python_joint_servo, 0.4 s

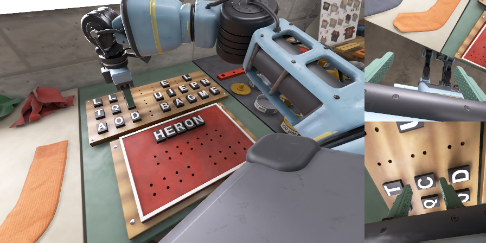R joints 139 21 -104 68 -75 86 -33, 637 -146 855, 0 -1 -100, -98 20 0, 50. L joints 169 43 -83 103 -47 115 -108, 378 210 1134, 0 0 -100, 0 -100 0, 110. Torso joints 273. Base. Head -38 48. Camera 216 -48 1171, 53 -41 -74, -61 -79 0
right.servo_j([2.423, 0.363, -1.823, 1.193, -1.311, 1.504, -0.579])
right.gripper.move(0.050)
left.servo_j([2.952, 0.758, -1.456, 1.801, -0.820, 2.009, -1.889])
left.gripper.move(0.110)
torso.move(0.273)
base.move(0.000, 0.000, 0.000)
head.move(-0.662, 0.838)

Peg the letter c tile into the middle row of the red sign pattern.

right.servo_j([2.397, 0.367, -1.830, 1.205, -1.329, 1.477, -0.580])
